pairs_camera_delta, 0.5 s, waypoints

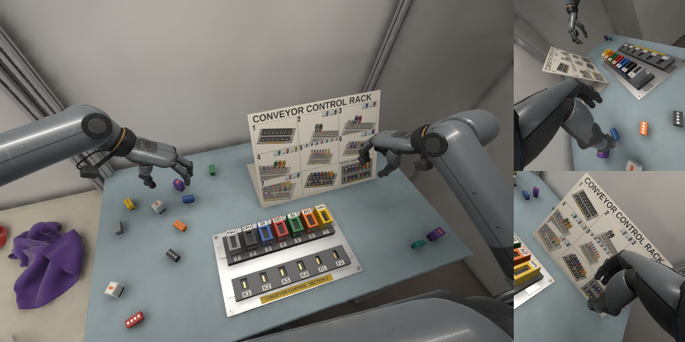R 315 -14 628, 1 62 79, -55 -66 52, 37, tips 17 20 124, 26 74 124, 6 74 125, -13 40 67. L -227 26 603, -1 62 78, -98 17 -14, 70, tips 17 -3 124, 27 -90 125, 6 -90 124, -13 -40 67. Base. Camera 1548, 0 -62 -79

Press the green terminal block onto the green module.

R: position x=+0 y=+27 z=+35 rotation rx=+0.0 ry=+0.0 rz=-0.2 grip=-1 thumb thumb_x=+0 thumb_y=+0 thumb_z=+0 index index_x=+0 index_y=-1 index_z=+0 middle middle_x=+0 middle_y=+0 middle_z=+0 ring ring_x=+0 ring_y=+0 ring_z=+0 | L: position x=+0 y=+27 z=+35 rotation rx=-0.1 ry=+0.0 rz=+0.0 grip=-1 thumb thumb_x=+0 thumb_y=+1 thumb_z=+0 index index_x=+0 index_y=+0 index_z=+0 middle middle_x=+0 middle_y=+0 middle_z=+0 ring ring_x=+0 ring_y=+0 ring_z=+0 | base forward=+0 left=+0 turn_left=+0.0
